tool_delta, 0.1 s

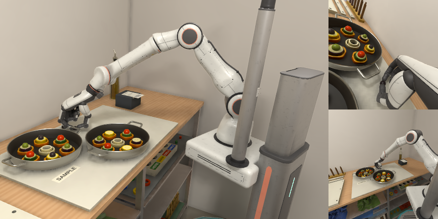R -370 576 1175, -1 100 1, -99 -1 -15, 3, tips 24 47 155, 25 82 157, 9 61 95, -14 58 85, -30 58 77. Base. Camera 599, 3 35 93, 100 -8 0

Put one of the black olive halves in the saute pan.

R511487466500500494497t501504499i501497499m500501498r499501498l500501497 B500500500
